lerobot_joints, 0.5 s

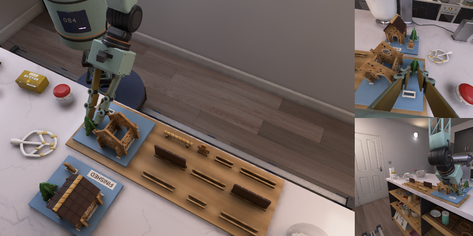R joints -33 47 135 62 -46 3, 683 167 72, 61 -37 -71, -52 -85 0, 26. Torso joints 258. Base. Camera 1246 427 892, -55 2 -84, 4 100 0
{"j1.pos": -33.0, "j2.pos": 47.3, "j3.pos": 135.0, "j4.pos": 62.2, "j5.pos": -46.1, "j6.pos": 2.9, "grip.pos": 15, "t1.pos": 257.6, "forward.pos": 0.0, "left.pos": 0.0, "turn_left.pos": 0.0}

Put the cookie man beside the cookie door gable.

{"j1.pos": -33.1, "j2.pos": 40.8, "j3.pos": 135.5, "j4.pos": 67.1, "j5.pos": -43.5, "j6.pos": -4.7, "grip.pos": 15, "t1.pos": 257.7, "forward.pos": 0.0, "left.pos": 0.0, "turn_left.pos": 0.0}
